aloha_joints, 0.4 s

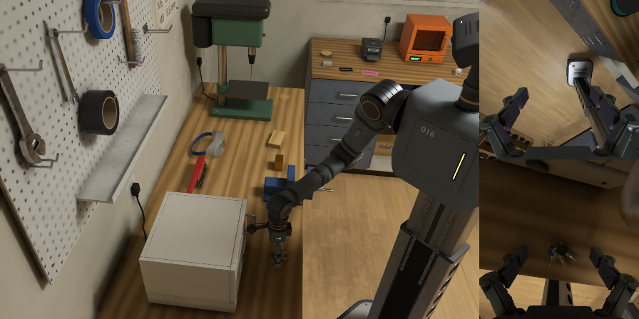R joints -15 21 101 20 -85 38, 349 -314 22, 0 0 -100, -56 -83 0, 106. L joints 2 141 114 139 -73 16, 402 337 512, 0 0 -100, 0 -100 0, 106. Torso joints 916. Camera 1007 326 1146, -48 -62 -62, -79 61 1
[0.039, 2.463, 1.994, 2.428, -1.282, 0.272, 1.00, -0.262, 0.373, 1.769, 0.356, -1.492, 0.667, 1.00, 0.916]

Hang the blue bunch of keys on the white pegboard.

[0.038, 2.464, 1.994, 2.429, -1.282, 0.272, 1.00, -0.260, 0.367, 1.757, 0.353, -1.485, 0.661, 0.62, 0.916]
